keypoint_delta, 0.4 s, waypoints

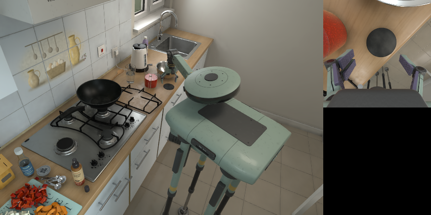R 153 959 1508, -1 100 -1, 98 1 21, 106. Base. Camera 1934, 6 63 77, 100 -10 0

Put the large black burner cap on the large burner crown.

R507503516501502507502499499 B500500500
